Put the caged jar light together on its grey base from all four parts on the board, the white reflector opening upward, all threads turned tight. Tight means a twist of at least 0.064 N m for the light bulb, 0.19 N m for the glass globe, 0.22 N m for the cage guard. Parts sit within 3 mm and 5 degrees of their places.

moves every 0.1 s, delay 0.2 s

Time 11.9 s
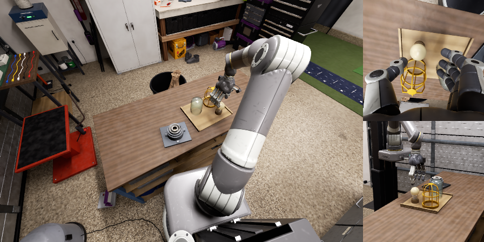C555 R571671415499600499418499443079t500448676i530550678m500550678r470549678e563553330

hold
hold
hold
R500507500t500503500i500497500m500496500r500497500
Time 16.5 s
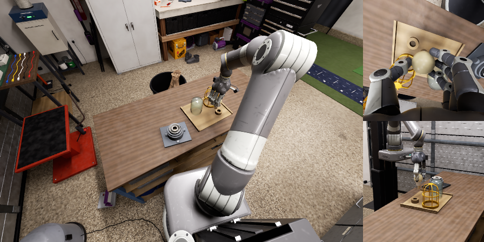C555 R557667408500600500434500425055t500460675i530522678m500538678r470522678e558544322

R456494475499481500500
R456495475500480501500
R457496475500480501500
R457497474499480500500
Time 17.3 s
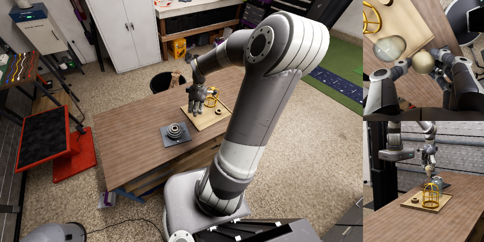C555 R518662385500600500489500401055t500460675i530522678m500538678r470522678e545534310

R460501477500485500500
R464502479499488501500
R470503483499491501500
R477504487500493501500
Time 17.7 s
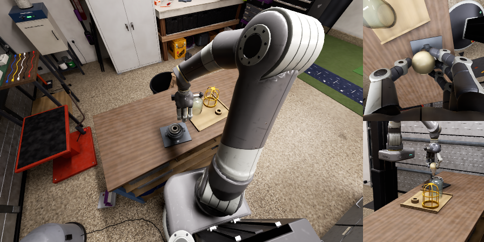C555 R500663374501600500513500401055t500460675i530522678m500538678r470522678e540532308

R483506490500495500500
R490505494500497500500
R496503498
hold
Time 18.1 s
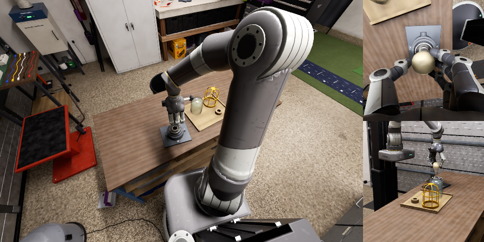C555 R491665369501600500523500403055t500460675i530522678m500538678r470522678e537533309

hold
hold
R500502500
R499505500
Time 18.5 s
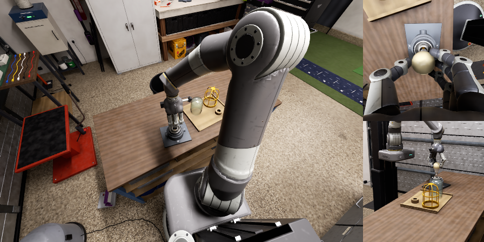C555 R490665369500600500524500403055t500460675i530522678m500538678r470522678e538533309

R499508500
R499510500
R499510500
R500509500
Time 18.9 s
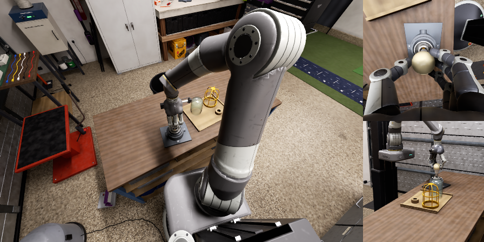C555 R490669369500600500523500403055t500460675i530522678m500538678r470522678e537534312

R500507500
R500505500
R500503500
hold
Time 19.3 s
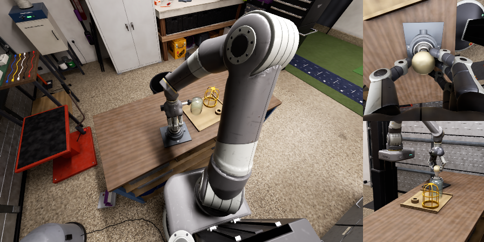C555 R490672369500600500523500403055t500460675i530522678m500538678r470522678e537535314

hold
Rt500507499i500497500m500496499r500494498
hold
R500501500
R500502500
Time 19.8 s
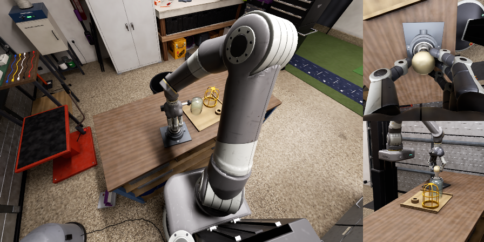C555 R490672369500600500523500403054t500460675i530522678m500538677r470522678e537536315

R500503500
R500503500500502500500
R500501500500511500500
R499500500500522500500
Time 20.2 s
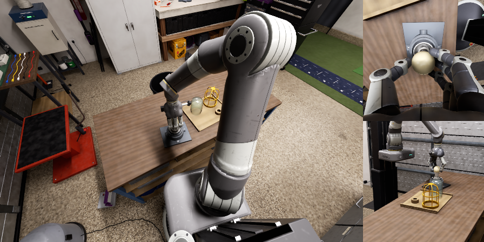C555 R490674369500600500522500402054t500460675i530523679m500538677r470521678e537536315

R499500501500536500500
R500500501500547500500
R500500501500551500500
R500500501500551500500
